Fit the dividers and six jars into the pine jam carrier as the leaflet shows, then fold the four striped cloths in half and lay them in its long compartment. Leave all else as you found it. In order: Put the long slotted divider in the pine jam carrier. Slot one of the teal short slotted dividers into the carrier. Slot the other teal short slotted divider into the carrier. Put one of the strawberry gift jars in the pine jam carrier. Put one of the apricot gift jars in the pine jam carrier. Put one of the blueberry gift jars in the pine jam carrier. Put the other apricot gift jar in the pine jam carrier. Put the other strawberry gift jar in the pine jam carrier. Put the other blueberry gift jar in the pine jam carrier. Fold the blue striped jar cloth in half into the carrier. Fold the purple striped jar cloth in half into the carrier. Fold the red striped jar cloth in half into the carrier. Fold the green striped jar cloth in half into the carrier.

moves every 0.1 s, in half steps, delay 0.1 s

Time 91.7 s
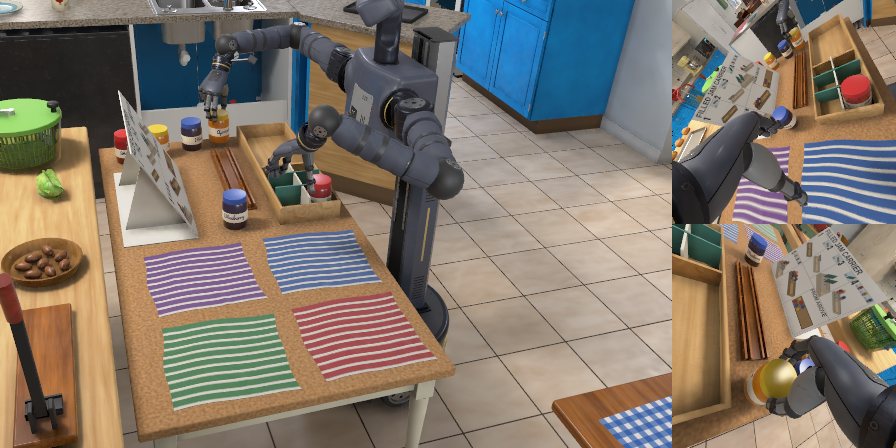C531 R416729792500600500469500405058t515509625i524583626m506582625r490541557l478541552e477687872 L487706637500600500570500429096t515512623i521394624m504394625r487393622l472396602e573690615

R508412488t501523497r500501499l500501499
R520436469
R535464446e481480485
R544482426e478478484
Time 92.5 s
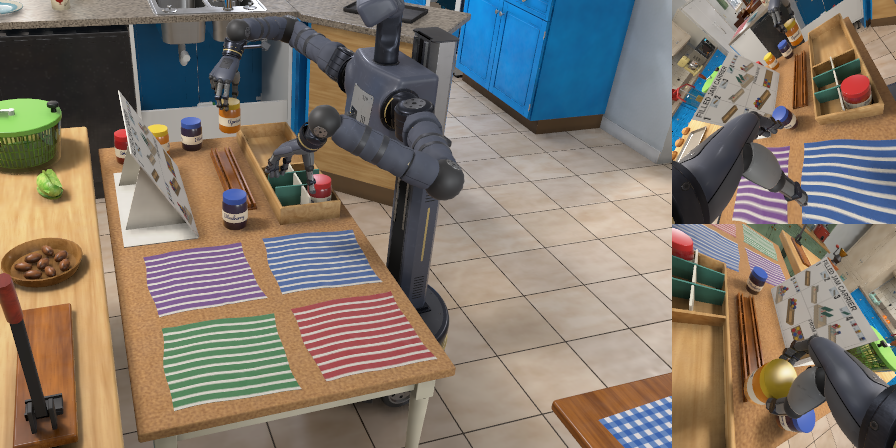C531 R430713770500600500469500405058t515509625i524583626m506582625r490542556l478542551e468680866 L487706637500600500570500429096t515512623i521394624m504394625r487393622l472396602e573690615

R552496417e456466453
R552496417e455464449
R552496417e454462439
R552496417e455462433
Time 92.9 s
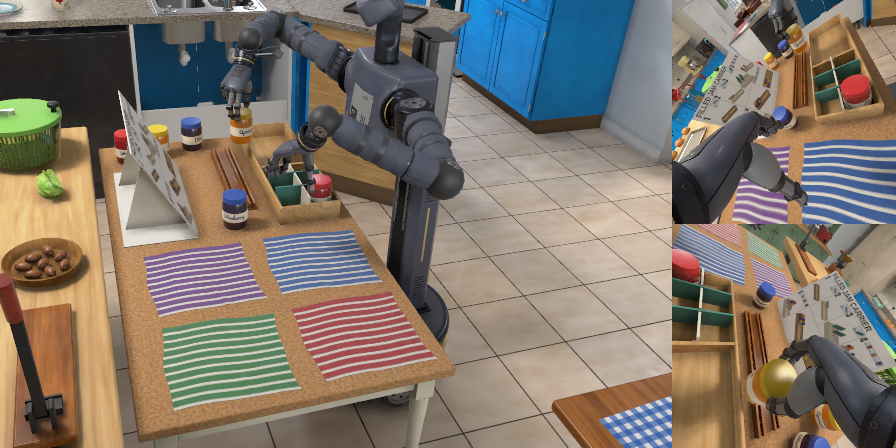C531 R441713752500600500469500405058t515509625i524583626m506582625r490542556l478542551e459673856 L487706637500600500570500429096t515512623i521394624m504394625r487393622l472396602e573689615

R552496417e457460426
R552494417e460458418
R552496417e465458411
R552496417e471460406
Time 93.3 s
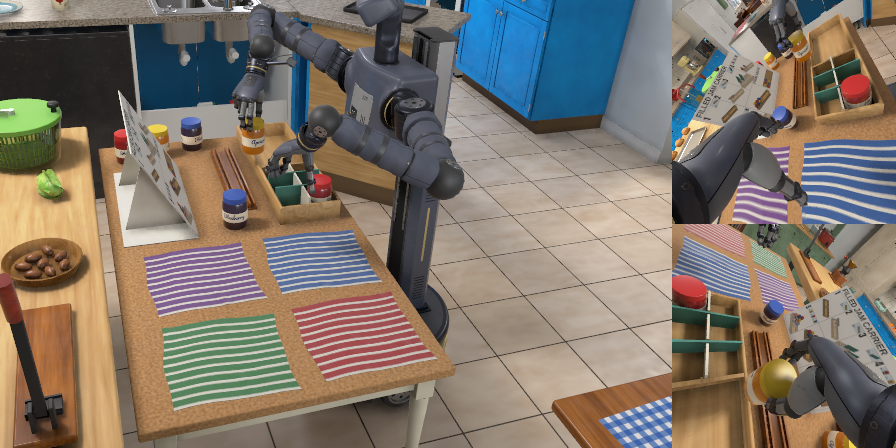C531 R452712734500600500469500405058t515509625i524583626m506582625r490542556l478542551e449665840 L487706637500600500570500429096t515512623i521394624m504394625r487393622l472396602e573689615

R552496417e477462401
R552496417e482466398
R551496418e490468397
R552496420e497472396
